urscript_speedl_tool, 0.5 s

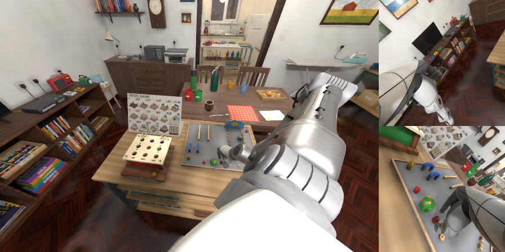R 200 673 433, 8 100 4, -39 0 92, 17, tips 15 27 134, 16 74 135, 7 47 80, -11 43 71. L -513 227 -140, 0 100 0, 84 -1 -55, 104, tips 9 10 133, 25 -112 135, 6 -113 135, -11 -113 131. Base. Head -42 42. Camera 719, 0 67 74, 100 0 0

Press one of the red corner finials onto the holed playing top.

speedl(in_tool([0.003, 0.000, 0.026, 0.00, 0.00, 0.00]), a=5) # right
rq_move(213) # right
set_thumb([0.000, 0.000, 0.000]) # right
set_index([0.000, 0.000, 0.000]) # right
set_middle([0.000, 0.000, 0.000]) # right
set_ring([0.000, 0.000, 0.000]) # right
speedl(in_tool([0.000, 0.000, 0.000, 0.00, 0.00, 0.00]), a=5) # left
rq_move(0) # left
set_thumb([0.000, 0.000, 0.000]) # left
set_index([0.000, 0.000, 0.000]) # left
set_middle([0.000, 0.000, 0.000]) # left
set_ring([0.000, 0.000, 0.000]) # left
set_base([0.000, 0.000, 0.000])
set_head([0.00, 0.00])
